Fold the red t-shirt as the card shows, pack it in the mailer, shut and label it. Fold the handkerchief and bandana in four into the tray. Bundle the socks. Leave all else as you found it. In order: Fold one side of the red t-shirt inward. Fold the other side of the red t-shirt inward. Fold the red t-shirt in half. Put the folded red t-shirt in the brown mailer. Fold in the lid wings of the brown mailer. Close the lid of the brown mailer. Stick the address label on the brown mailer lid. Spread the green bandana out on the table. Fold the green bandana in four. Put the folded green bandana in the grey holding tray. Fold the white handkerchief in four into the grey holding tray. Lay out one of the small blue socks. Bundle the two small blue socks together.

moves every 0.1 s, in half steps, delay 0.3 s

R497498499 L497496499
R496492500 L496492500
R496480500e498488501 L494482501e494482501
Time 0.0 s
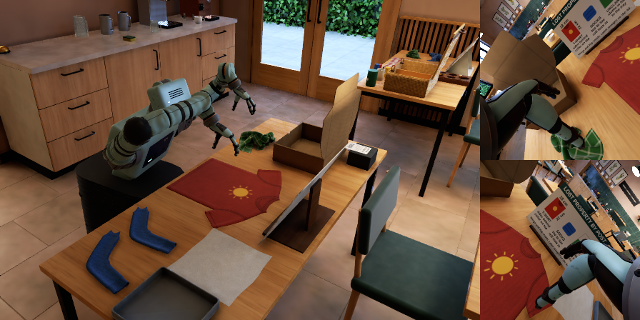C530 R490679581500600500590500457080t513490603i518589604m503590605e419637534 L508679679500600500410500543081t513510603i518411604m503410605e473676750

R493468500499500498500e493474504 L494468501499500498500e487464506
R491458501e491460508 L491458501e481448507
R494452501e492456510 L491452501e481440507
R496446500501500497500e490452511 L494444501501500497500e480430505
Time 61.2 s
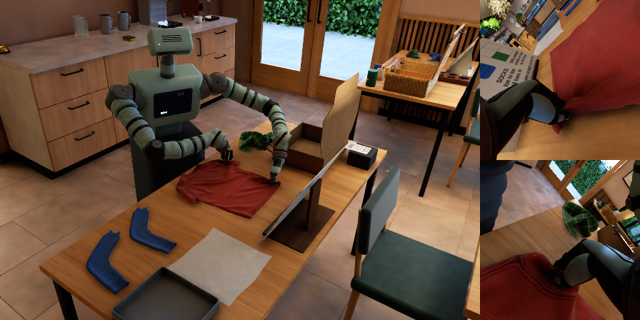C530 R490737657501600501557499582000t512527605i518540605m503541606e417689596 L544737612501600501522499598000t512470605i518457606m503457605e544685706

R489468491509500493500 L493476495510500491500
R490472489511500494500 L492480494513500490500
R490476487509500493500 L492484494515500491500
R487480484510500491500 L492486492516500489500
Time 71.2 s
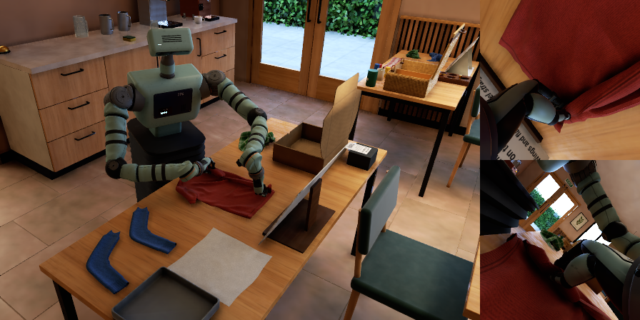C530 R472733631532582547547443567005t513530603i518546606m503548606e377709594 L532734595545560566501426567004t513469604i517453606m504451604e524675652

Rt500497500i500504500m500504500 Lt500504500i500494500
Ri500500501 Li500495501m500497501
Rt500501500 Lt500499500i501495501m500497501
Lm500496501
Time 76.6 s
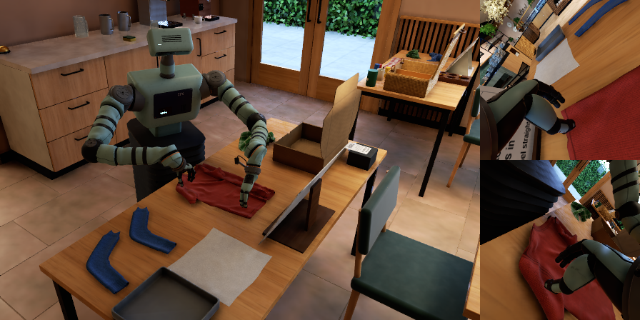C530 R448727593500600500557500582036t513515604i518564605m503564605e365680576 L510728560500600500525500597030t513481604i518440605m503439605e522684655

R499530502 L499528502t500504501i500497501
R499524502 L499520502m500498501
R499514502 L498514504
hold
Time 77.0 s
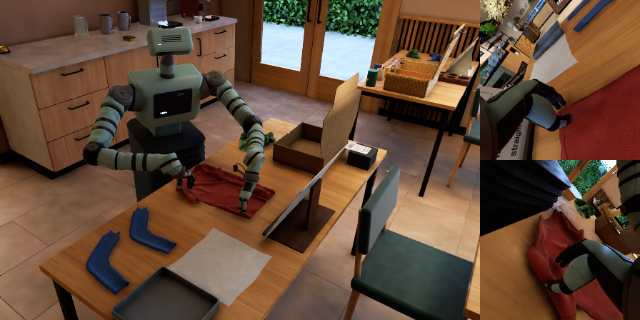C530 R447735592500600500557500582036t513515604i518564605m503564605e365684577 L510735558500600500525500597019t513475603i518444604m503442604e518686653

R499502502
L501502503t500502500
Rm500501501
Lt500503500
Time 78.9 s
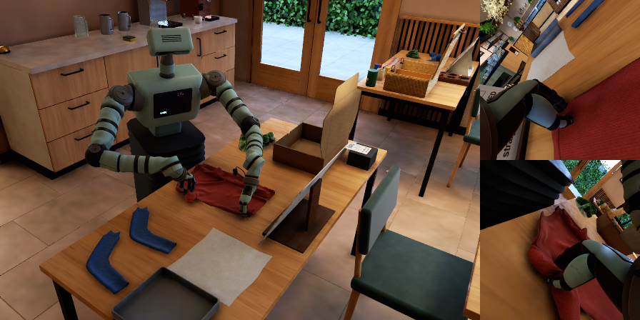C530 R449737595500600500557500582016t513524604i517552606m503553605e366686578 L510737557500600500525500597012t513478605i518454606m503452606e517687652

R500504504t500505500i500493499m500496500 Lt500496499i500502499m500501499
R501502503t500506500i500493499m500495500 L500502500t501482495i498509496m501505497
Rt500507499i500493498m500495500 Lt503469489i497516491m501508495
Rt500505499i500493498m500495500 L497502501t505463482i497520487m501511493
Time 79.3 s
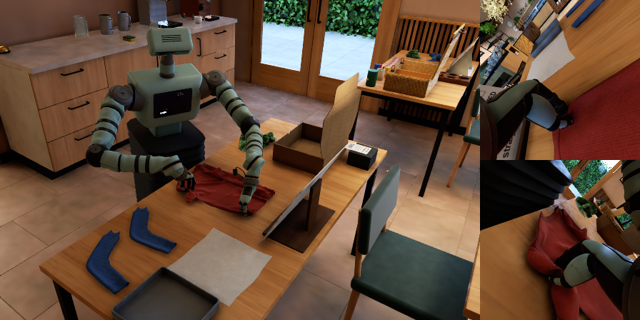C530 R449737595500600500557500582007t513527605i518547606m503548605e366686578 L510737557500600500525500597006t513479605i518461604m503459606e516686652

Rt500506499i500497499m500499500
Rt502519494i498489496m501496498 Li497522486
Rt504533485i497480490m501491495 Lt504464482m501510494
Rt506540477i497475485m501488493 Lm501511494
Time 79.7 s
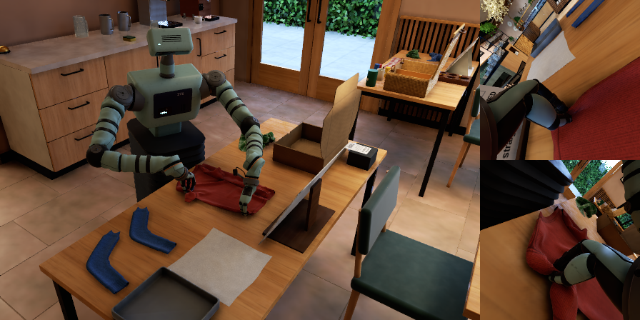C530 R449737595500600500557500582004t512527606i518543606m503544605e367686578 L510738557500600500525500597000t513474604i517462604m504462604e516686652

Rt506539478
hold
Ri497475486 Lt505463481m501511493
hold
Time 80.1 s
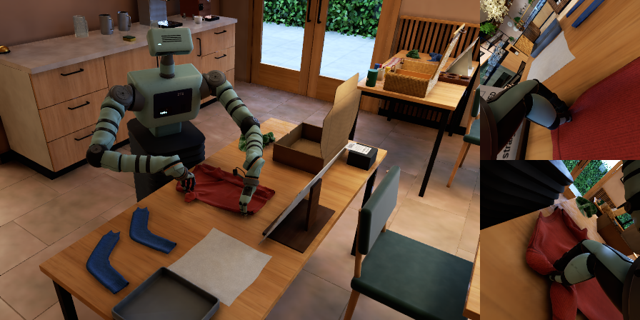C530 R449737595500600500557500582001t512529605i518542606m503544605e367686578 L510738557500600500525500597000t513474604i518462604m504462604e516686652

hold
R499496502499500502500 L497498501
R499490502497500503500t506539478 L496490498497500501500
R501482503494500504500 L495482496494500504500
R502474505491500505500 L496476498493500506500
R502470510487500510500 L499472506491500507500
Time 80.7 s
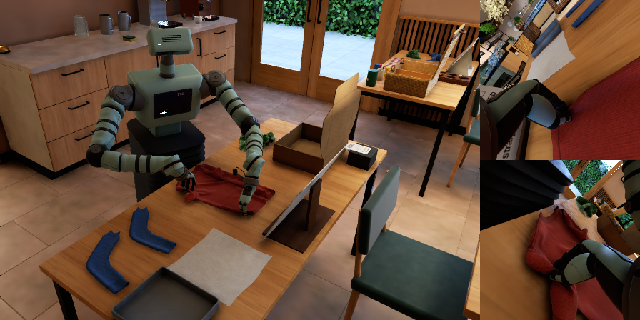C530 R449737595499600499557501582001t512530605i518542606m502544605e367685577 L509737557500600500525500597000t513474604i518461604m504462604e516686652

R505468513484500511500 L506472511485500509500
R513470516482500512500 L510476517484500511500
R513474521481500514500 L512482523484500511500
R512480523481500514500 L512486523484500513500
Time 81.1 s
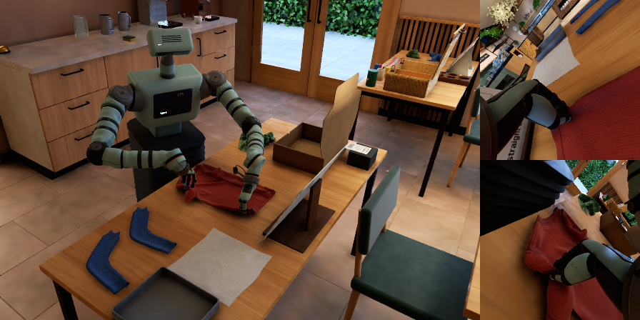C530 R450732596494599491556511582001t512530605i518542606m502544605e370679575 L509733556496600493525508597000t513474604i518461604m504462604e520688656

R514486523481500514500 L512492523484500513500
R516490524481500514500 L512494523484500511500
R517492525481500514500i497475485 L514494523484500511500
R517492527481500514500 L514496523484502511500
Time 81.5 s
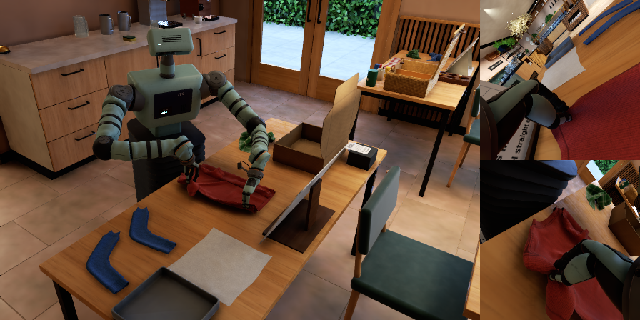C530 R452727600484596477554528579001t512530605i518542606m502543605e380672573 L512729560487597481523522595000t513473604i518461604m504462604e525692664

R516494529482500512500 L514498523484502511500
R516496529482500512500 L512498523484500511500
R517498527482500512500 L511500520486500511500
R517502527482498512500 L509502519487500510500
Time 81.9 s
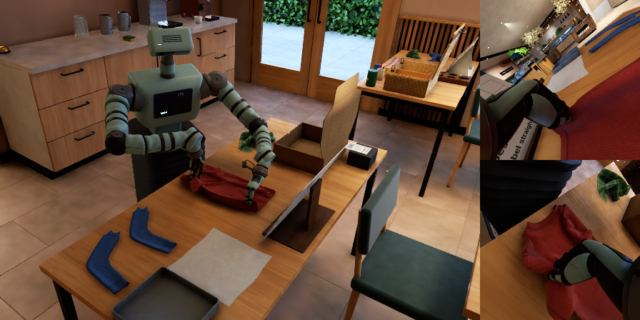C530 R456726605474589463551545573000t512530605i518542605m502543605e393667574 L515728564479593469521535591000t513473604i518461604m504462604e527697672

R516506524484500513500 L509504519485500509500
R513512525484500511500 L509508519485500509500
R513516525484500511500 L509510519487500510500
R512518523485500509500 L508510517490500509500
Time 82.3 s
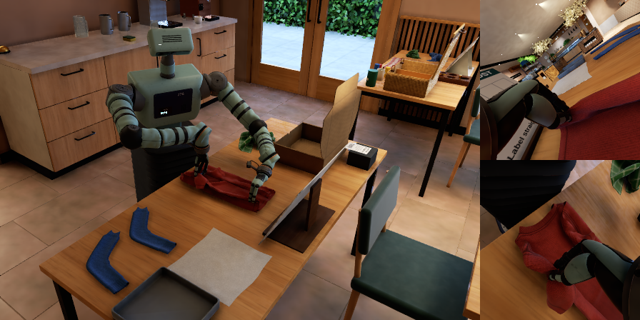C530 R460726610466580451545560566000t512530605i518542605m502543605e407663579 L517729568472587459518546587000t513473604i518461605m504462604e526702679

R511518520488500508500 L507510514491500507500
R509514515491500507500 L504510511492500503500
R504510511492500503500 L503506508495500502500
R499504506
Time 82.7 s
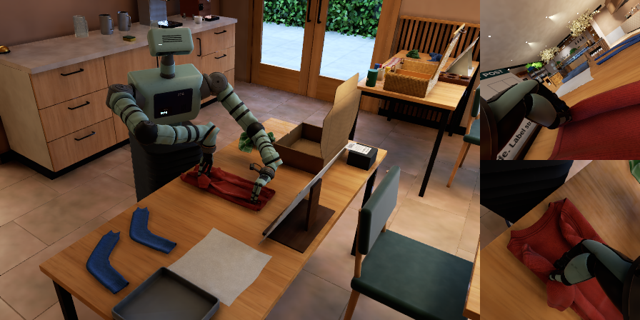C530 R463730615460571442540571558000t512530605i518542605m502543604e418663586 L520732572467581452515555582000t513473604i518461605m504462605e523707683

L497498503
R497498501500498500500
hold
hold
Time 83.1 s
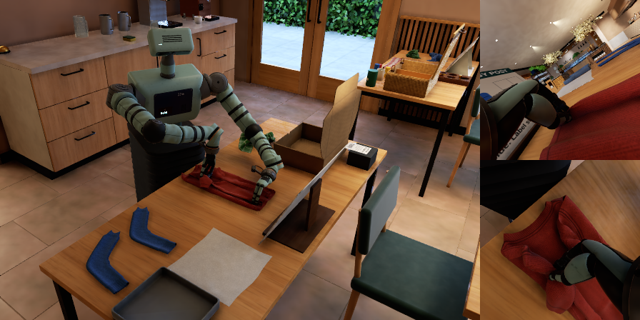C530 R464732617458567439538574555000t512530605i518542605m502543604e420663588 L521733573465579449514558580000t513473604i518461605m504462605e522709683

hold
hold
R496496498
L496494500
hold
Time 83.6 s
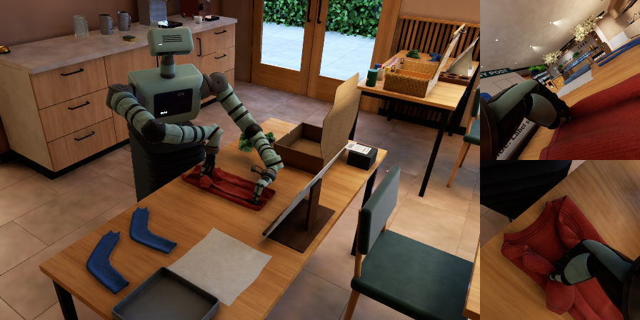C530 R464732617458567439538574555000t512530605i518542605m502543604e420663588 L521733573465579449514558580000t513473604i518461605m504462605e522709683

hold
hold
R497498501t505535482i497479488m502491495 L496498498t504467484i497520488m501509494
R496500500t502517492i499495497m501502499 L493498495t501482493i499505496m500497498
Rt500495499i500515501m501513501 Lt500501499i500486501m500486500
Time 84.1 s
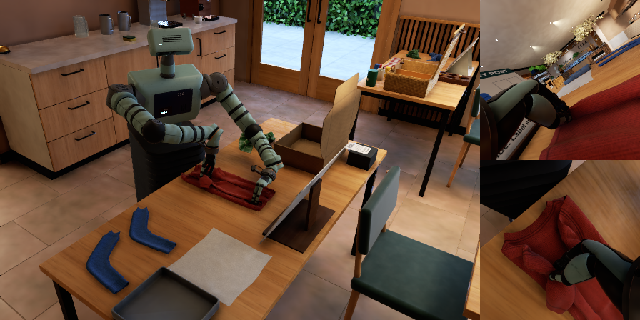C530 R464732617458567439538574555000t512530605i518542605m502543604e420663588 L520733573465579449514558580000t513473604i518461605m504462605e522709683

Rt500487499i500518500m501517500 Lt500508501i500482502m500483501
Rt500483500i500519499m501517500 Lt500512501i500481500m500483501
Rt500488500i500511499m500509500 Lt500509501i500489500
Rt500496500i500504499m500503500 Lt500503500i500496499m500495500
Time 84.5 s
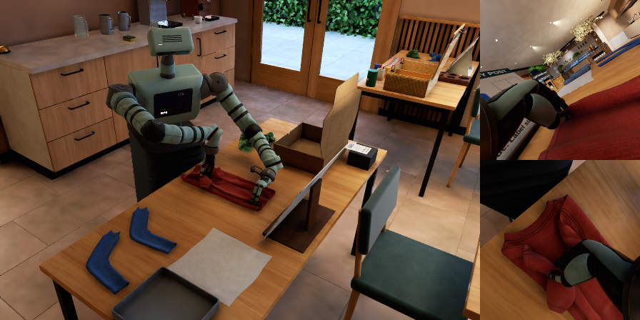C530 R464733616458567439538574555014t513527604i518553606m503554605e420663588 L520733572465579449514558580010t513473604i518450606m503450604e522709683

Ri500499500 Lm500499500
L498496499i500501500
hold
L497496501
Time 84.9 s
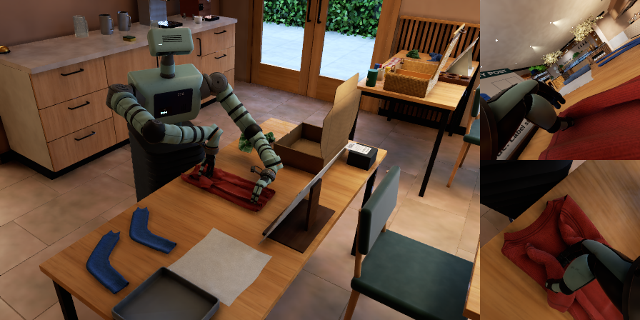C530 R464733616458567439538574555034t513516604i518562605m504563605e420663588 L520733572465579449514558580029t513481604i518440605m503440605e522709683

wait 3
R502494505t500497500i500504500m500503500 L501494507t500506500i500494500m500494500
R506490511 L503490512
R509484515 L506486516
R509478515 L506480516
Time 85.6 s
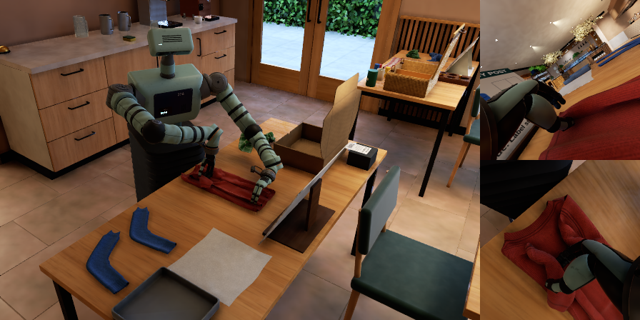C530 R464732617458567439538574555034t513516604i518562605m504563605e421663588 L520733572465579449514558580030t513482604i518439605m503439605e522709683

R506470507506500496500 L502474512506500496500
R502462496512500492500 L495468507512500492500
R501460487518500488500 L491462505518500488500
R503460484522502485500 L489462506522500485500
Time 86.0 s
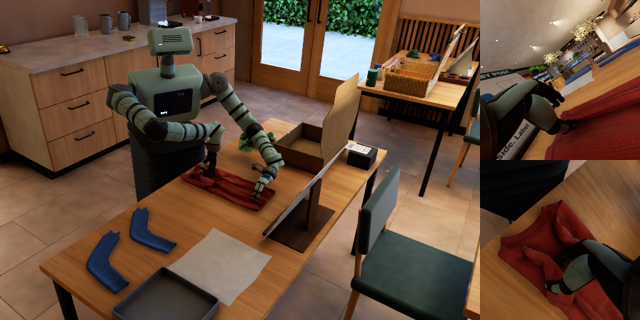C530 R466729620458567439538574556039t512514604i518566605m504565605e422660589 L522730575466579450514557581040t513487604i518435605m503434605e525707686

R503468484520502485500 L489470506520500485500
R503480484516500487500 L491480507516500487500
R505490485512500492500 L491486505512500492500e516472489
R504496486509502495500 L492492503509500495500
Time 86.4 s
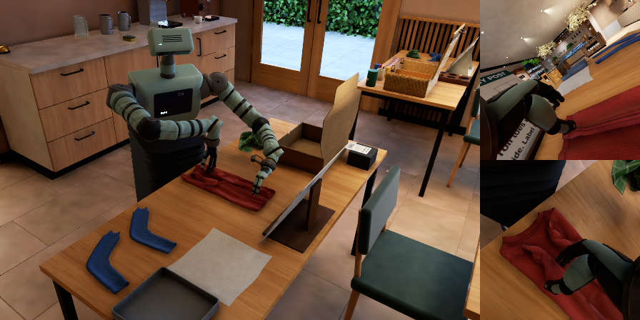C530 R467721617465579450545561565039t512513604i518566605m504565605e414659582 L521724577474588461519544588040t513487604i518435605m503434605e533698686

R503496484506502496500 L492494503509500495500
R503496484505502493500 L489496504509500495500
R503496484505504493500e483518495 L489494504507500494500
R501496483505506493500 L492494503506498496500
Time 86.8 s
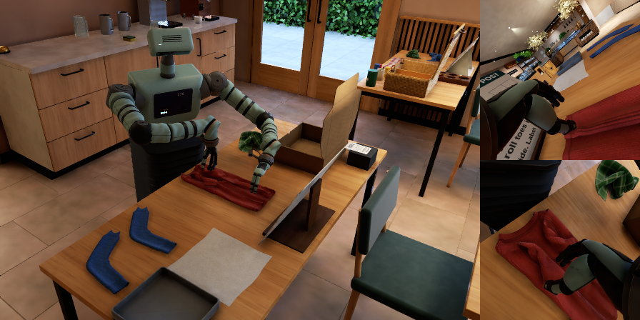C530 R469720614470585457549552570039t512513604i518566605m504565605e409662580 L520722578480593469520535592040t513487604i518435605m503434605e536693685

R501498483505506493500 L492496503506498496500
R501498483504508495500 L490496502507498494500
R504496482504510495500 L490496502507498494500
R504496482503510493500 L490494502506498496500
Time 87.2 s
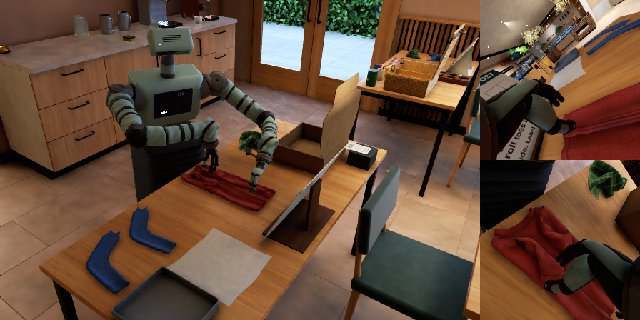C530 R470720610472588462553547570039t512513604i518566605m504565605e405665579 L518722578483595474521529593040t513487604i518435605m503434605e536691684

R502498481503510493500 L490496502508496497500
R500498480503510493500 L490496502508496497500
R500496480503512493500 L490494502506496496500
R502496481503514493500 L491494500504496495500
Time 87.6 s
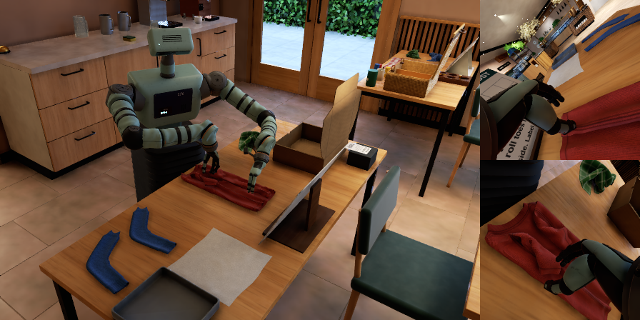C530 R471720605474591468561542567039t512513604i518566605m504565605e402666577 L517722579487597480519522596040t513487604i518435605m503434605e537690682

R502498479502514494500 L491496500505496498500
R501498478502516494500 L490496502505496498500
R501496478503516493500 L490496502506496496500
R501496478501516492500 L489496500506496496500
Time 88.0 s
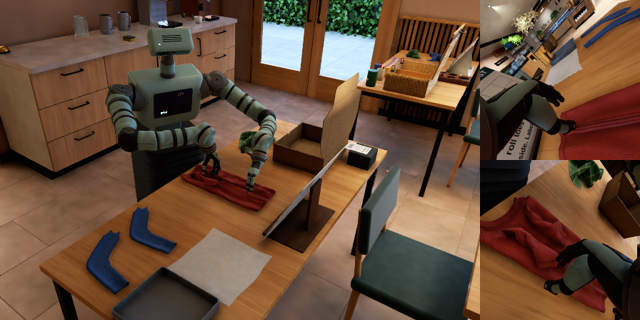C530 R472720601475593472569537562039t512513604i518566605m504565605e398667576 L515722579490598483517518597040t513487604i518435605m503434605e537689681

R501498477501518494500 L489496500505494498500
R501498477502520494500 L491496500503494497500
R501498477503520493500 L491496500503494497500
R500498476501522492500 L491496500505494498500
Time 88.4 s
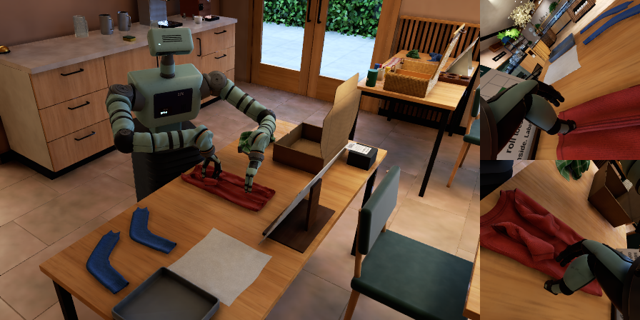C530 R473720596477594477578533553039t512513604i518566605m504565605e395668575 L514722579493599487514514598040t513487604i518435605m503434605e536688679

R500496476499522493500 L490496498505494498500
R500496476501522494500 L490496498503494497500
R500498476501524492500 L489496500503492497500
R500498474501524492500 L489496500503492497500
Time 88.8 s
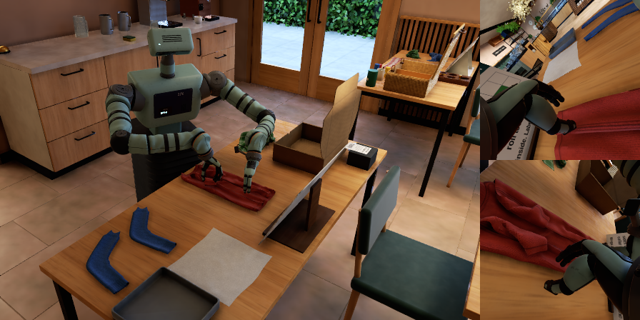C530 R473720590478596482587528540039t512513604i518566605m504565605e391669574 L512722579495599491509510599040t513487604i518435605m503434605e536687677

R500498474501526494500 L492496499503492497500
R499498473501526494500 L491496496504492500500
R499498473500526491500 L491496496503492499500
R499498471500528491500 L490496498503492499500
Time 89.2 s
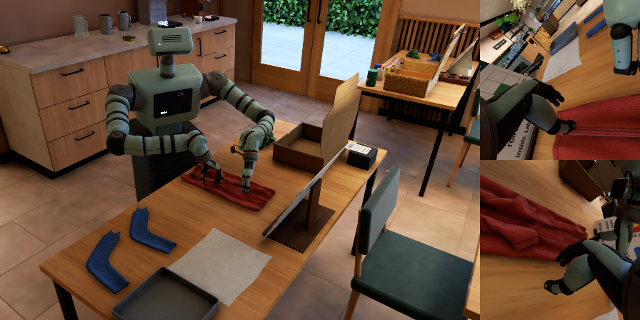C530 R474720585480597487595522524039t512513604i518566605m504565605e388669574 L510722578497600493504507600040t513487604i518435605m503434605e535687675

R499498471501530494500 L490496498503492499500
R499498471501530494500 L491496496503492499500
R499498471500530491500 L491496496503492497500
R498498469500532491500 L489496495503490499500
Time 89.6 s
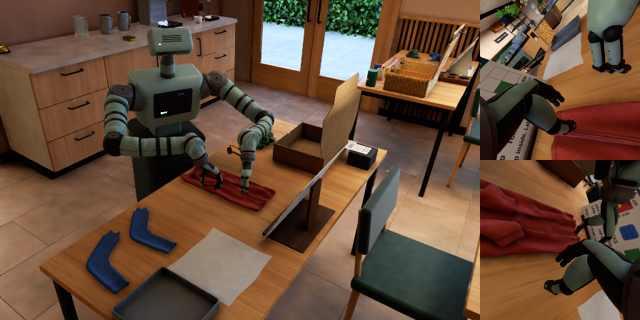C530 R474721578483598492599517503039t512513604i518566605m504565605e385670573 L509721577498600496497504600040t513487604i518435605m503434605e533687672

R498498469501532494500 L489496495503490499500
R498498471501532492500 L491498496501490498500
R498498469500534491500 L492498494501490498500
R498498469500534491500 L490496493503490499500
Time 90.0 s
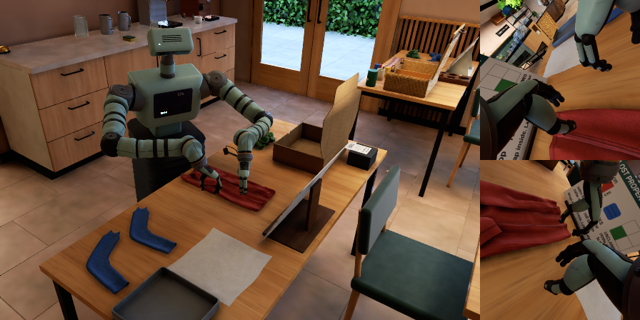C530 R474721571487599496597511479039t512513604i518566605m504565605e383671573 L507721576499600498490502599040t513487604i518435605m503434605e532686669

R498498469500536491500 L490496493502490501500
R499498467500536491500 L490496493500490500500
R498498471499532493500 L492496494501490498500
R498500475499530493500 L492496494501490498500
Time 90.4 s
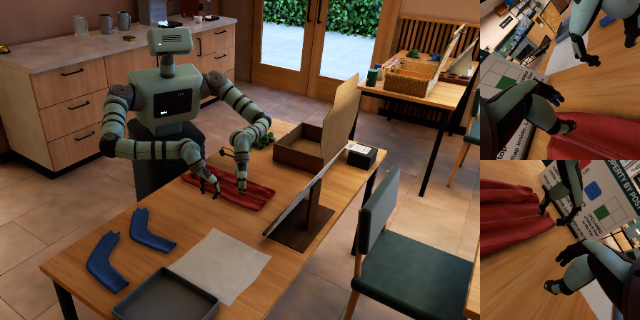C530 R474721564493600500589506454039t512513604i518566605m504565605e382672573 L505721574500600499482501598040t513487604i518435605m503434605e529687666

R498498480501524494500 L493496497500492500500
R497498486500516496500 L494496498500496500500
R499498493499508497500
R500496500
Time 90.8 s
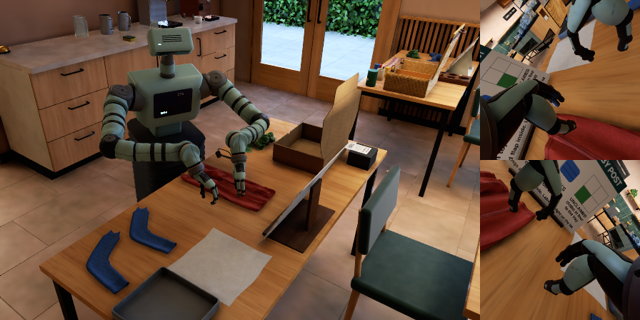C530 R474722557499600501575501434039t512513604i518566605m504565605e382673574 L503721573500600500475500597040t513487604i518435605m503434605e527687663

hold
hold
hold
hold
L500498504
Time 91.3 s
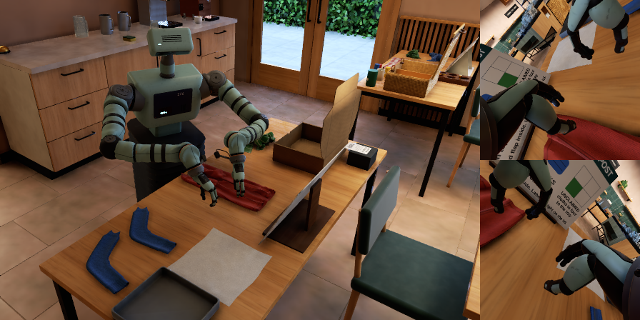C530 R474722555501600501571500430039t512513604i518566605m504565605e382674574 L503721572500600500474500597040t513487604i518435605m503434605e527687663

R500496504
hold
hold
hold
R499490502 L499490502
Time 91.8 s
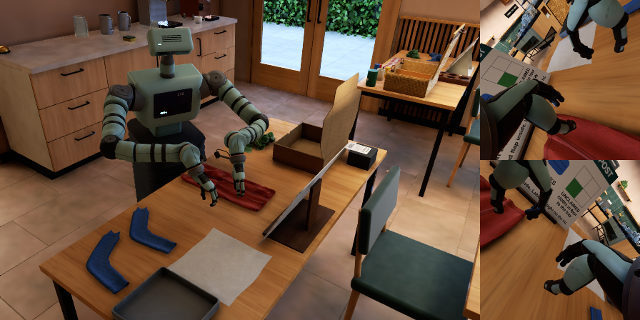C530 R475721556501600501571500430039t512513604i518566605m504565605e383674574 L503722573500600500474500597040t513487604i518435605m503434605e527687663

R499474502e504496511 L499474502498498499500e489488500
R499456502498502499500e504488521 L499458502e479474504
R498446504e504476526 L498446504e476462505
R498446506e507474525 L498446506e476462505
R497454503e507472523 L498454504e477462503
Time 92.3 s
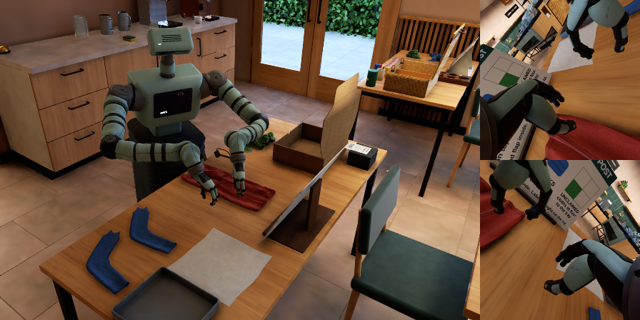C530 R475716555501600500571499429039t512513604i518566605m504565605e383672576 L503716572500600499473501596040t513487604i518435605m503434605e526684664

R498462499e507472523 L500460500e477462503
R500462500e507474523 L500462500e477464503
R499468502e509478524 L499466502e476468505
R499480502500500500500e510484526 L499478502500500500500e472474505
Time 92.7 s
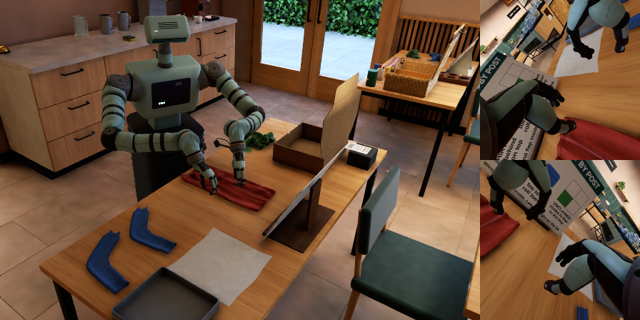C530 R475706556501600500571499429039t512513604i518566605m504565605e383665581 L503707573500600499473501596040t513487604i518435605m503434605e521675665

R499492502e509500519 L499494502e478492501
R498500504500500500500e507508509
Re504508502
hold
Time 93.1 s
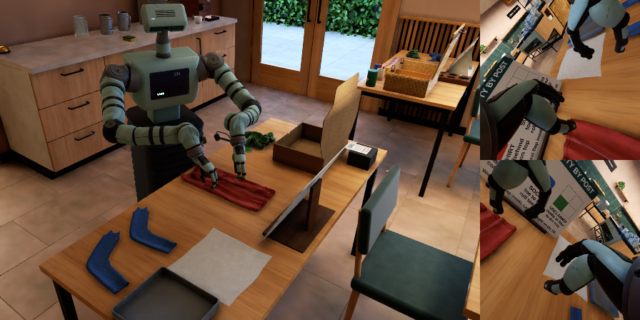C530 R475701556501600500571500429039t512513604i518566605m504565605e384662586 L503701572500600500473500596040t513487604i518435605m503434605e516670666

hold
B500500501
B501496510
B503490524
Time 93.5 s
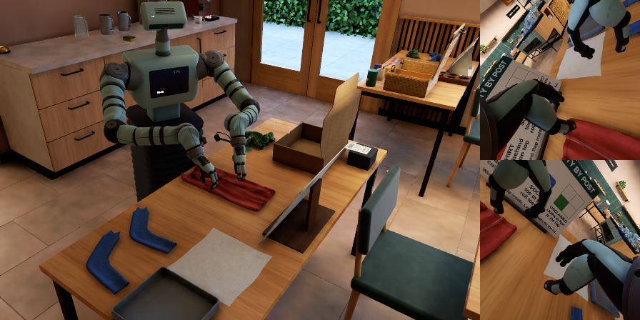C530 R475702556501600501571500429039t512513604i518566605m504565605e384663586 L503702572500600500473500596040t513487604i518435605m503434605e516670666

B505483539
B507478551
B509475561
B509472567
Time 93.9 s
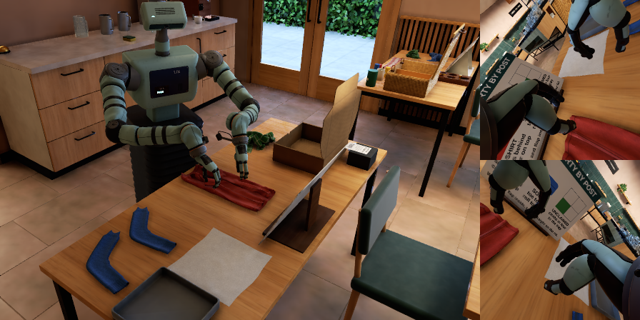C530 R480701557500600500574500433039t512513604i518566605m504565605e389663581 L508702576500600499468501595040t513487604i518435605m503434605e515670670

L499496502 B509472568
B509473565
B508475559
B507480548
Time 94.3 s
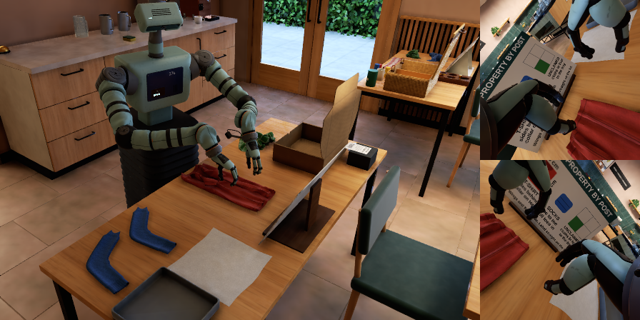C530 R497702563500600501586500448039t512513604i518566605m504565605e405663569 L521702586500600500451500587040t513487604i518435605m503434605e510670682

B505486535
B503492520
hold
hold
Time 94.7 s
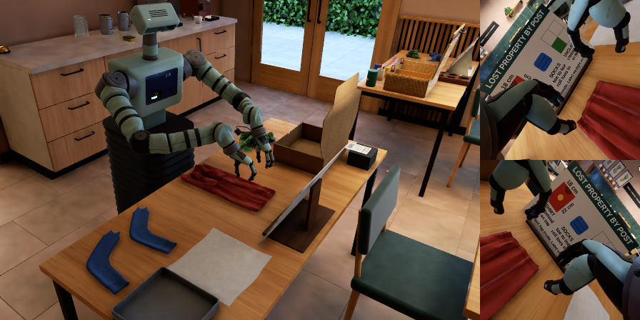C530 R512702571501600501593500463039t512513604i518566605m504565605e418663562 L531702597501600500437500578040t513487604i518435605m503434605e505670689

hold
hold
hold
hold
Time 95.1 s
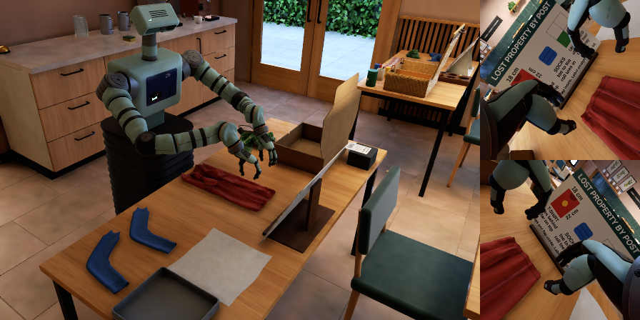C530 R514701573500600500594500466039t512513604i518566605m504565605e419663562 L533702600500600500435501576040t513487604i518435605m503434605e505670690

hold
hold
R503504500 L500504500
R507512499500498500500 L503512497500502500500
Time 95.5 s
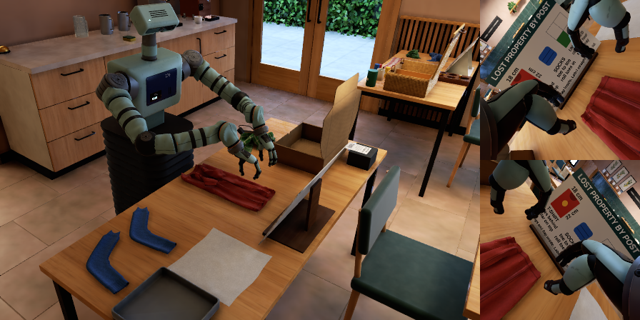C530 R514702572500600501594500465039t512513604i518566605m504565605e419663562 L533702599500600500435500576040t513487604i518435605m503434605e505670690

R511520498500496500500 L507520493
R514528495 L510528494500502500500
R516534494499496499500 L510534494500502500500
R517538495499496499500 L509536492500504500500
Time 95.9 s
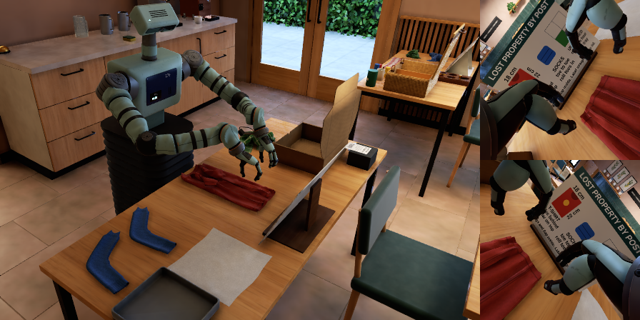C530 R516705572500600501594500467039t512513604i518566605m504565605e420663563 L534705598500600500436500577040t513487604i518435605m503434605e504671689

R516538497500496500500 L509538492
R514538495 L507540493499502499500
R511540498499498499500 L506540495
R509540498 L506540495500502500500
